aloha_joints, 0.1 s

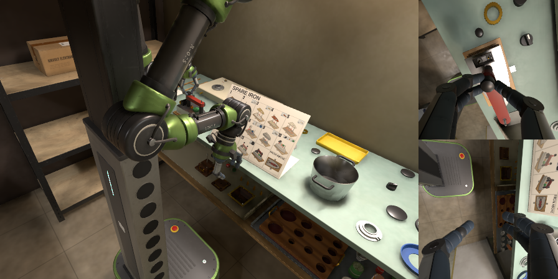R joints -3 -48 130 0 -104 1, 161 -217 164, 31 1 -95, 95 4 31, 49, tips 0 -34 146, 12 32 147, -12 32 147. L joints 31 0 93 34 -73 119, 470 389 147, -1 0 -100, 90 -44 -1, 15, tips 0 17 145, 12 -15 146, -12 -15 146. Torso joints 839. Base. Camera -364 -641 775, 57 58 -59, 73 -68 4
[0.546, 0.007, 1.631, 0.598, -1.281, 2.071, 0.12, 0.000, 0.017, 0.145, 0.012, -0.015, 0.146, -0.012, -0.015, 0.146, -0.053, -0.841, 2.275, 0.003, -1.819, 0.014, 0.39, 0.000, -0.034, 0.146, 0.012, 0.032, 0.147, -0.012, 0.032, 0.147, 0.839, 0.000, 0.000, 0.000]

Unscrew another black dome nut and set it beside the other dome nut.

[0.472, -0.061, 1.704, 0.298, -1.006, 2.672, 0.00, 0.000, 0.007, 0.141, 0.012, -0.006, 0.143, -0.012, -0.006, 0.143, -0.053, -0.842, 2.275, 0.003, -1.818, 0.014, 0.39, 0.000, -0.034, 0.146, 0.012, 0.033, 0.147, -0.012, 0.033, 0.147, 0.839, 0.000, 0.000, 0.000]
